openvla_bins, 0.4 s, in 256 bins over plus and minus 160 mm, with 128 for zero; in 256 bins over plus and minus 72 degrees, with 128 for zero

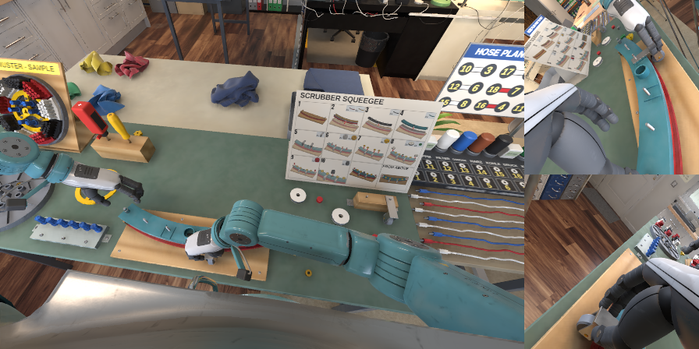R -140 209 567, -2 55 84, -100 -2 -1, 20, tips 15 28 124, 24 63 125, 7 63 125. L -373 68 574, 0 58 82, -98 17 -12, 63, tips 15 -8 125, 23 -85 126, 7 -85 126. Base. Camera 651, 0 -58 -82

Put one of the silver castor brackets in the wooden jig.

128 128 128 128 128 128 93 128 119 128 128 135 128 128 136 128 128 128 128 128 128 128 166 128 128 128 128 128 128 128 128 128 128 128 128
